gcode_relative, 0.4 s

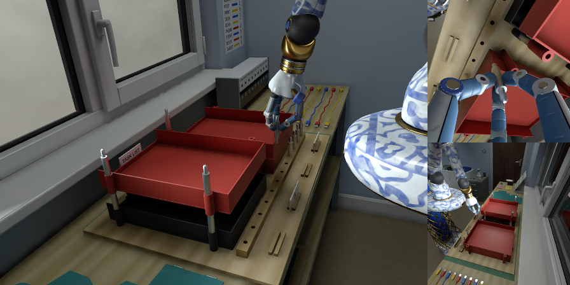R 407 -64 169, 23 1 -97, 97 1 23, 8, tips 0 -12 145, 12 6 146, -10 5 146. Base. Camera 185 745 519, 41 -81 -42, -90 -42 -8

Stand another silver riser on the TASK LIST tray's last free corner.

G91 G1 X40.4 Y49.3 Z50.1 A-0.3 B1.2 C-0.4 S0.0
